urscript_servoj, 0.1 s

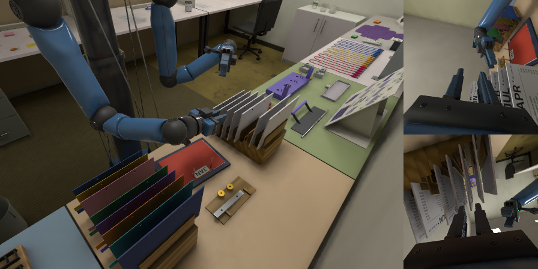R joints -17 15 97 70 -82 -61, 491 130 174, -3 97 -25, -100 -2 6, 21. L joints 54 -6 130 101 -106 36, 374 263 271, 58 -82 0, 0 0 -100, 32. Torso joints 675. Base. Camera 869 -364 656, -50 53 -68, 70 72 5
servoj([-0.3016, 0.2633, 1.6878, 1.2301, -1.4284, -1.0717]) # right
rq_move(199) # right
servoj([0.9448, -0.1042, 2.2684, 1.7608, -1.8441, 0.6199]) # left
rq_move(169) # left
set_torso([0.675])
set_base([0.000, 0.000, 0.0000])

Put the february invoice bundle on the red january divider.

servoj([-0.3294, 0.2711, 1.6663, 1.2202, -1.3992, -1.0745]) # right
set_base([0.000, 0.000, 0.0001])
